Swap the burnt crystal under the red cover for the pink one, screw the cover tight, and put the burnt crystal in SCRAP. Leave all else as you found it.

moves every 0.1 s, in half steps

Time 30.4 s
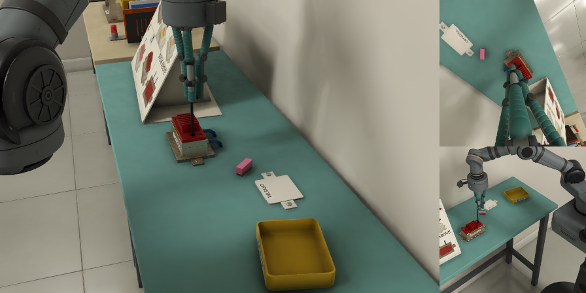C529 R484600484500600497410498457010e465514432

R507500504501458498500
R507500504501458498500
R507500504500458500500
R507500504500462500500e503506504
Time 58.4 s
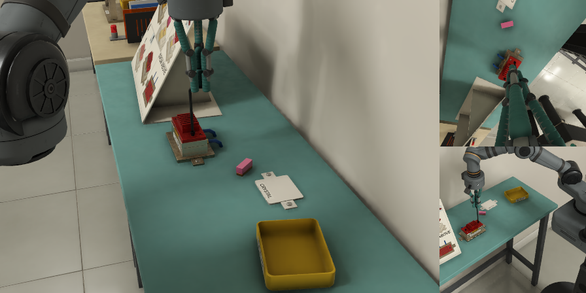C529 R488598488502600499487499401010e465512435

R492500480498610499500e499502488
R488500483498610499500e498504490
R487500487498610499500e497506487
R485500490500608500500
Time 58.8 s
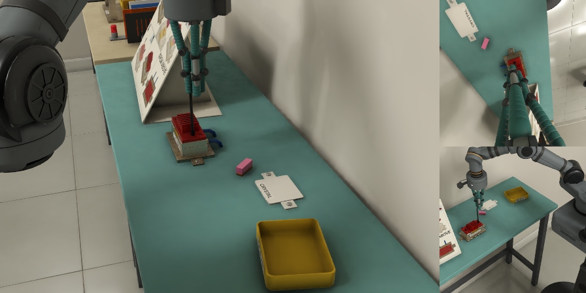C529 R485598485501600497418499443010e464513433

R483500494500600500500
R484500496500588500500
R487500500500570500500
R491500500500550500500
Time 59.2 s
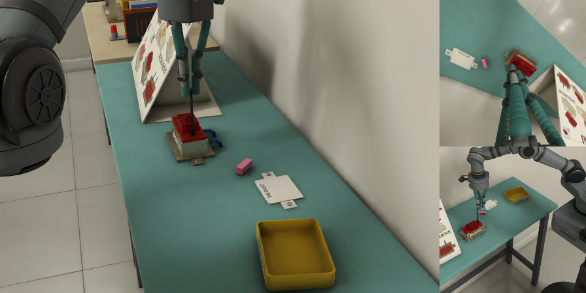C529 R482598484499600498400499500010e464513431

R496500500499526502500
R498500499500508500500
R500500500
hold
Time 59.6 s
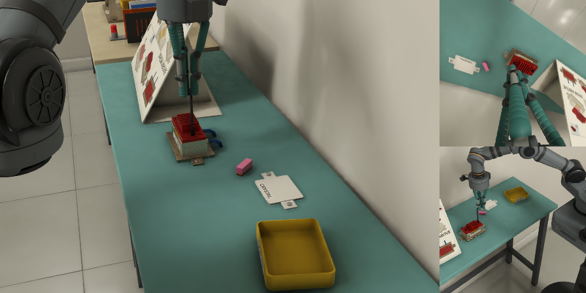C529 R482598484499600498400499508010e463513431

hold
R502506501
R500512500
hold
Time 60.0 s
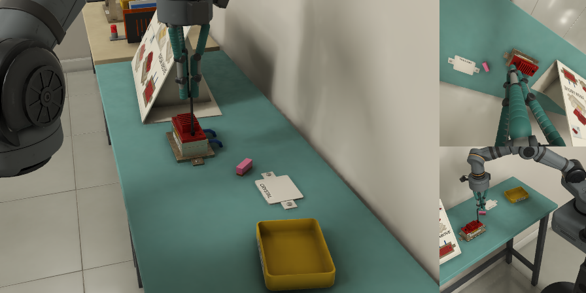C529 R482599484499600498400499507010e464513431

R500502500
hold
hold
R504502500500478500500
R509502500500452500500
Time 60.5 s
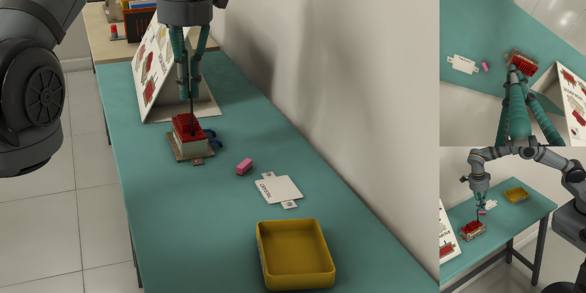C529 R482599484499600498400499501010e464514431

R514502503500428500500
R516502504500410500500
R516502508500398500500
R515500510500392500500
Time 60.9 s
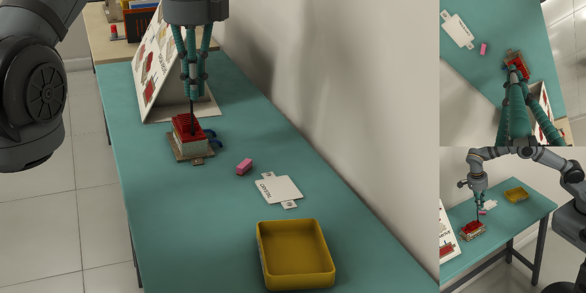C529 R485599485501600497420499440010e465513433

R513500513500390500500
R512500517502388501500e503506508
R508500520502388501500e502508510
R504500520502390501500
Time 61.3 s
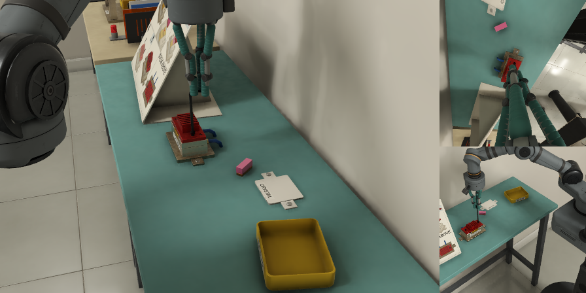C529 R488599488502600498491499400010e465514435

R498500521500390500500
R495500520500390500500
R491500518502390501500
R488500514502390501500
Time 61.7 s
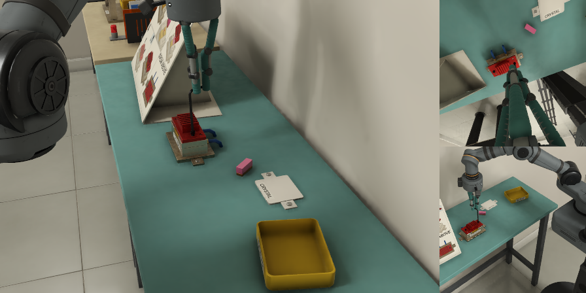C529 R487599492503600501568498427010e464513438

R485500513502388501500
R482500509502388501500
R482500504500390500500e495500497
R481500502500390500500
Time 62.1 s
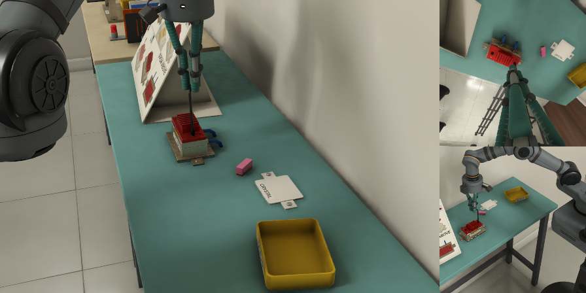C529 R483599494502600503600498502010e462512438

R482500496499388502500
R481500493499388502500
R484500487499390502500
R487500485499390502500
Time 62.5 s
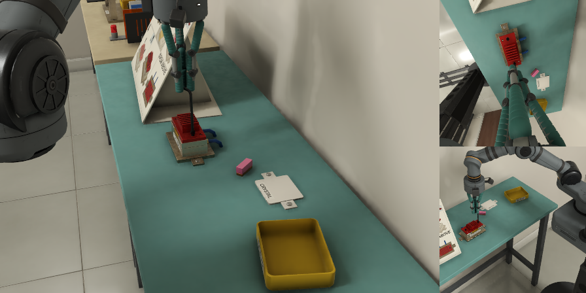C529 R479599493499600503565498576010e461510437

R491500482499390502500
R494500481500390500500
R497500483498398499500
R499500484498410499500
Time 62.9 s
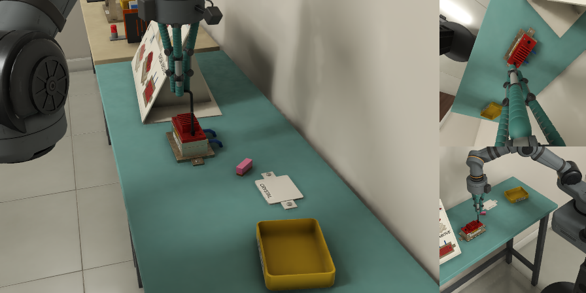C529 R477599489497600501489499599010e461508435

R502500487500430500500e502502492
R503500490500450500500
R503500495500472500500
hold
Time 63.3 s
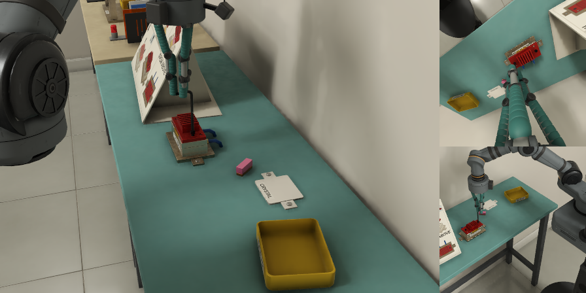C529 R478599487497600500451499587010e461508434

hold
R499494502498508499500
R498488504498518499500
R496490507501534498500
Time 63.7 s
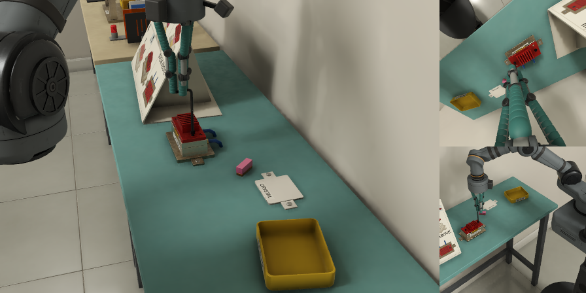C529 R478598487497600499457500590010e461508434

R497496510501550498500
R499500511500570500500
R501500516500588500500
R504500518500600500500
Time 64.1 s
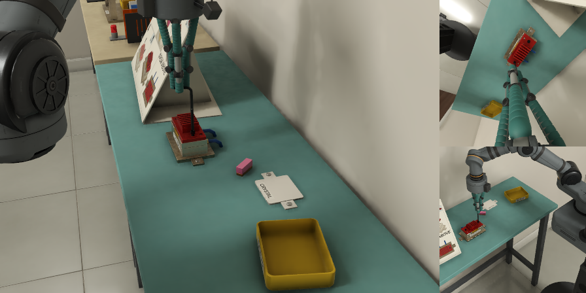C529 R477597490498600501507499600010e461508435

R507500517500606500500
R511500514500608500500
R513500513501608498500e504512509
R517500511501610498500e506514505
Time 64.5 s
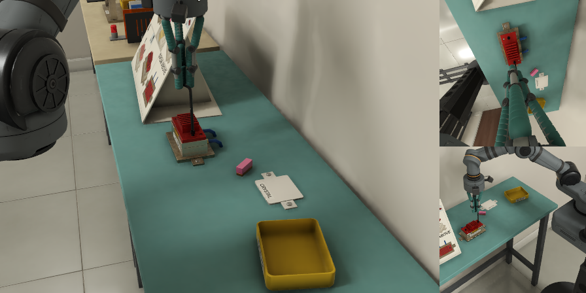C529 R480597493499600502577499564010e462510437

R519500507500610500500e509514504
R521500504500610500500
R521502499500610500500
R518500496501610498500
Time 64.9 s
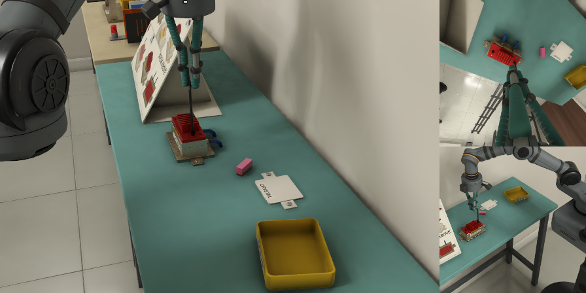C529 R484597494501600502599500486010e463512438

R516498490501610498500
R513498487500608500500
R513500484500610500500
R509500482498610499500e504506491
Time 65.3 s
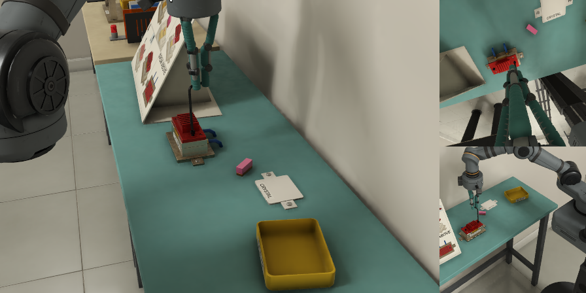C529 R487597492502600501556500417010e465512437

R504500482498610499500
R501500480498610499500
R496500480500610500500
R492500480500610500500
